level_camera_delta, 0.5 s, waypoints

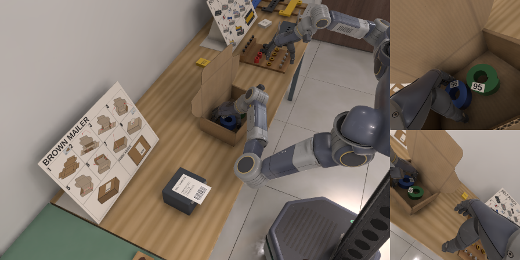R 346 861 1189, 0 100 0, -94 0 35, 87, tips 15 -4 124, 22 98 125, 4 98 125, -13 99 121, -28 99 105. L 123 1040 996, -1 100 1, 82 1 -57, 89, tips 15 6 125, 21 -97 127, 4 -99 125, -13 -100 122, -27 -97 106. Base. Camera 1063, -1 74 67, 100 2 0

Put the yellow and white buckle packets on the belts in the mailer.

R500500500500500500501t500500500i500500500m500500500r500500500l501500500 L500442498500500500499t500501500i500497498m500500500r500500500l499497499 B500500500
